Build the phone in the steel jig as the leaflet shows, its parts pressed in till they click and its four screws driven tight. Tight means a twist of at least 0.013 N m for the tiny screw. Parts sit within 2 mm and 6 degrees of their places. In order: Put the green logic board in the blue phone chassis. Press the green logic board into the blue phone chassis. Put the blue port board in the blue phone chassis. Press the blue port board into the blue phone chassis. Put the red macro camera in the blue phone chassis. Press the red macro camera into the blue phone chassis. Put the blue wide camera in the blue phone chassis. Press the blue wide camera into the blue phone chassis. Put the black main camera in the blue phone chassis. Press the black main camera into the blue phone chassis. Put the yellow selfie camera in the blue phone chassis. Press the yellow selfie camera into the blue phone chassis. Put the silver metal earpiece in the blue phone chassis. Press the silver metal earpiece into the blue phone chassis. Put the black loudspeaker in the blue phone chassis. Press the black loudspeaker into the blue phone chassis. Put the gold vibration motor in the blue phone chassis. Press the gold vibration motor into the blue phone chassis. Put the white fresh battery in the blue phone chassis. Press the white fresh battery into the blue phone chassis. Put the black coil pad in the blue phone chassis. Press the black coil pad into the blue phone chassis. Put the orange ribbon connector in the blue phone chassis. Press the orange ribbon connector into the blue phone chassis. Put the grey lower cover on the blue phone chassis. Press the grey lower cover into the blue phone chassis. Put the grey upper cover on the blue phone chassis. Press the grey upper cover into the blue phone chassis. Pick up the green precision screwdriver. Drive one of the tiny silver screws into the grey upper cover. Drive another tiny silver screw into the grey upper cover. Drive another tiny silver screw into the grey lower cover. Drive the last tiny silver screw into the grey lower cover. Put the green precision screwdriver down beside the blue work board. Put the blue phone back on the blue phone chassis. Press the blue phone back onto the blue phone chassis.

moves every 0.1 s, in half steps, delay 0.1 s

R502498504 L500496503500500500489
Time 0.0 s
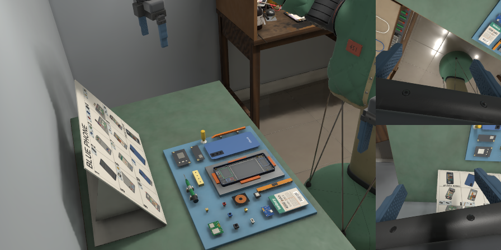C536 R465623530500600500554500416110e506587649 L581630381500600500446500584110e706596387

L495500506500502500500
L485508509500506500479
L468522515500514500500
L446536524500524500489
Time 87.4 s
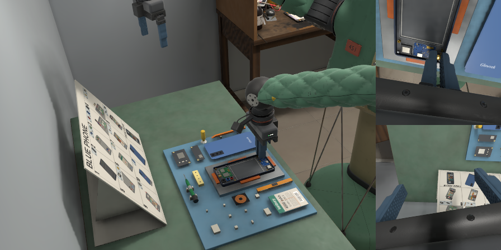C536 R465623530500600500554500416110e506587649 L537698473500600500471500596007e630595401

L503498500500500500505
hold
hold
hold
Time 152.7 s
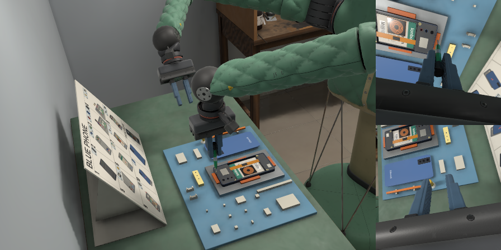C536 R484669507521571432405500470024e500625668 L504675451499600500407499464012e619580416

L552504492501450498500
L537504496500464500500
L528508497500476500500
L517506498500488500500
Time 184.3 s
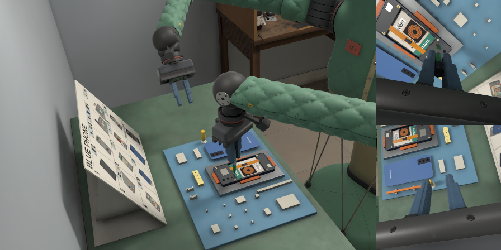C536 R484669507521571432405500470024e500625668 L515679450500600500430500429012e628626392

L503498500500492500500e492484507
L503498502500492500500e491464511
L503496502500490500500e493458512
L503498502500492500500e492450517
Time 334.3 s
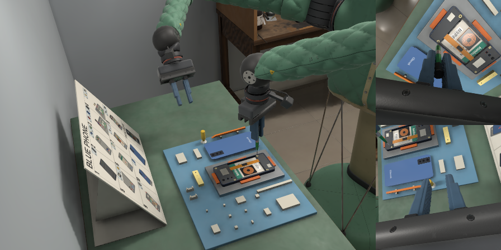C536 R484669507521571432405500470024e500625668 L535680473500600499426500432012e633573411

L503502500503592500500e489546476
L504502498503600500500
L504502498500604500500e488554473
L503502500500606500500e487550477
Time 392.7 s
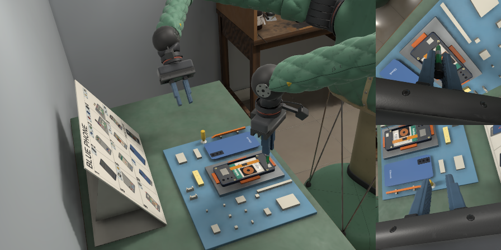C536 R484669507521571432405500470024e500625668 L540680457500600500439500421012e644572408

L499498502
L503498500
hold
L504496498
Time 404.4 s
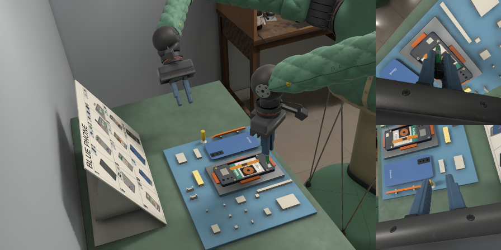C536 R484669507521571432405500470024e500625668 L539680457500600500439500421012e643571408

L504508498500518500500e485514496
L504508498500540500500e487526487
L504508498500570500500e489542476
L504508498500594500500e489552471
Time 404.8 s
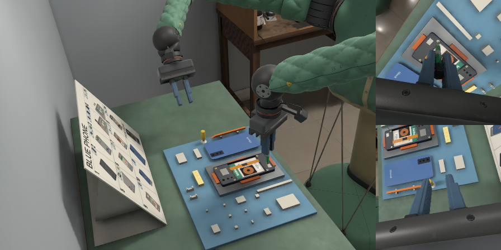C536 R484669507521571432405500470024e500625667 L539681457500600500428500431012e644572407

L504508498500606500500e491554470
L504508501500606500500e488552473
L504508501500608500500e488552473
L503508500501606498500e489550476
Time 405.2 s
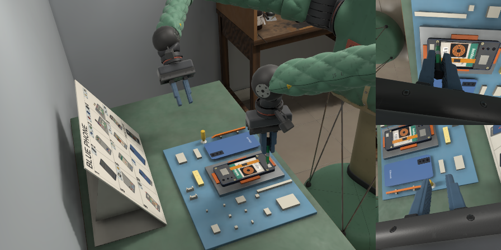C536 R484669507521571432405500470024e500625667 L539681457499600500400499499012e645580401

L504508498501606498500e489550479
L504508498500604500500e489546481
L504508498500608500500e489544481
L506508499500606500500e487544485
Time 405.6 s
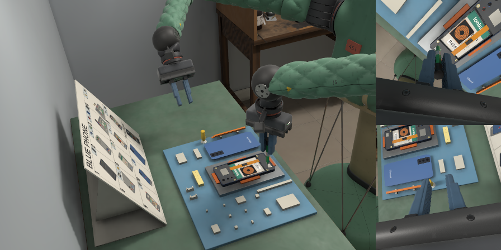C536 R484669507521571432405500470024e500625668 L539681457500600500429500570012e645589397

L506508499500606500500e488542486
L504508498500608500500e487542487
L503508500501606498500e486540489
L503508500500606500500e489538489
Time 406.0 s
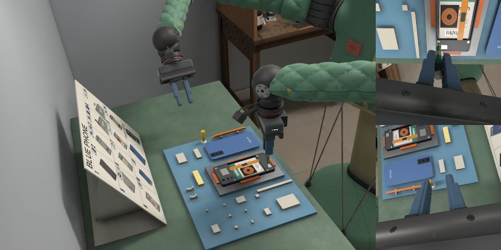C536 R484669507521571432405500470024e500625668 L539681457499600500502500600012e646595394

L503508500500604500500e487538490
L504508498500606500500e487538490
L504508498500606500500e490536490
L506508499500608500500e489534491
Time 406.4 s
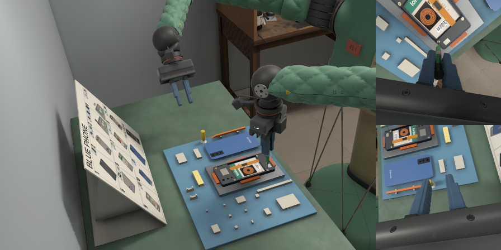C536 R484669507521571432405500470024e500625668 L539681457500600500572500569012e645601391

L506508499500606500500e488532493
L503508500500606500500e487532495
L503506500500608500500e487534495
L503506500500608500500
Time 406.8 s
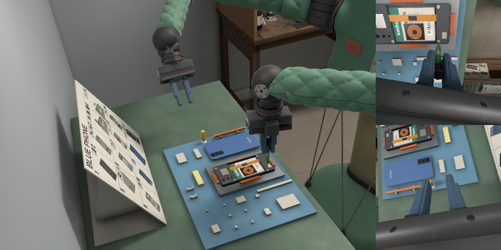C536 R484669507521571432405500470024e500625668 L539681457500600500600500496012e645606390

L504506498500606500500e489530494
L506506499500598500500
L506506499500564500500
L504506498500522500500
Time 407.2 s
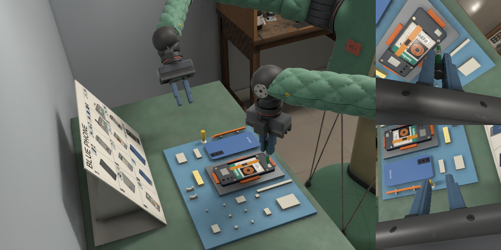C536 R484669507521571432405500470024e500625668 L539681457500600500568500427012e645611388

hold
L503506500
L503506500500508500500
L503506500500544500500e489512501
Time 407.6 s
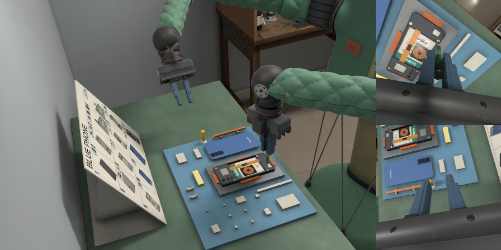C536 R484669507521571432405500470024e500625668 L539681457500600500561500421012e645612388

L504506498500582500500
L504506498500600500500e494526495
L504506498501600498500
L504506498500562500500
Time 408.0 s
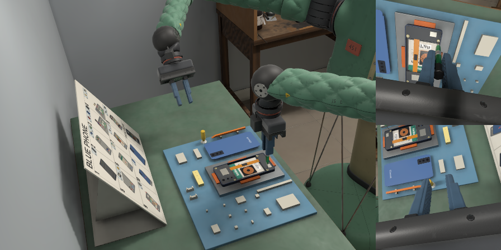C536 R484669507521571432405500470024e500625668 L539681457500600500514500401012e645614387

L504506498500520500500
Le490504503
hold
hold
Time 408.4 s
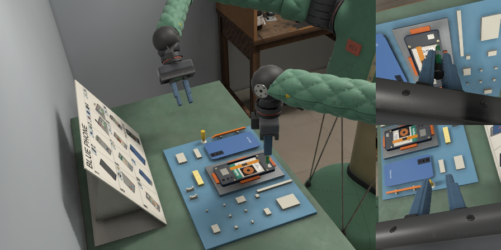C536 R484669507521571432405500470024e500625668 L539681457500600500487500401012e645616387

L504504501
L504498501
L504490498
L504478498
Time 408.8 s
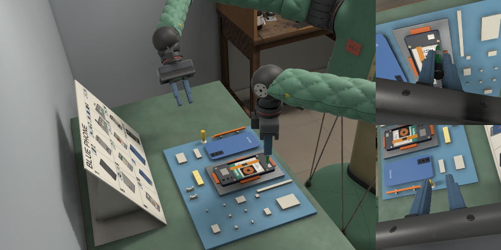C536 R484669507521571432405500470024e500625668 L539681457500600500487500401012e644615387

L503466500
L502460501502496501500
L500464500504486501500e493490505
L494468498504476501500e493490505
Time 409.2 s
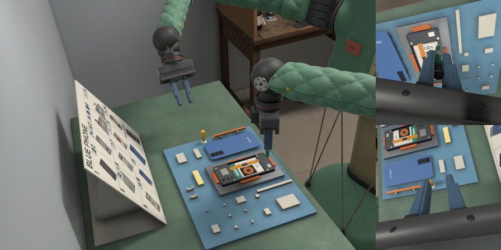C536 R484668507521571432405500470024e500625668 L539675457500600500488500401012e645613387

L488472496507464501500e491494505
L485478496512452501500e493502502
L482482496514440501500e494504501
L478486496516430500500e490504503
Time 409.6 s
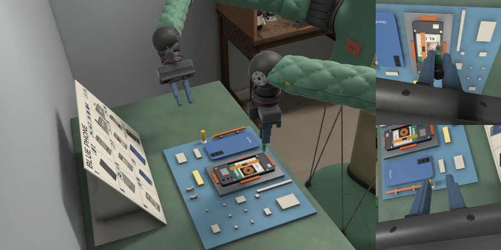C536 R484669507521571432405500470024e500625668 L537669456499600506515506401012e646611388

L472490496519422495500e488504503
L468494495521416493500e485508503
L465498493523416490500e485508503
L463504492523416487500e482510504
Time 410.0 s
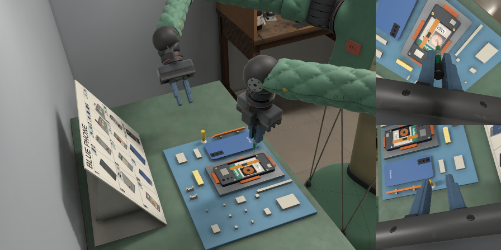C536 R484669507521571432405500470024e500625668 L530667456495598518568517428012e646610388

L457504489525416484500e475510506
L453506489525418481500e469514507
L449506488526416477500e461514510
L447508489527418475500e463510512
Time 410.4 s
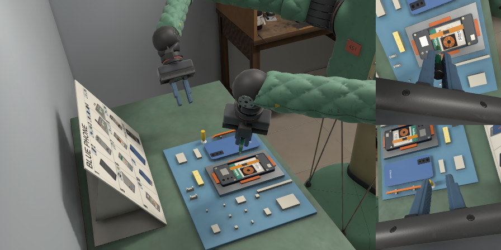C536 R484669507521571432405500470024e500625668 L520669453491594532598514486012e643611389

L450504489528420474500e463512512
R504496498 L453504489528420471500e463514512
R504496488 L453504489529422467500e462512513
R503494474 L455502490530422465500e462512513
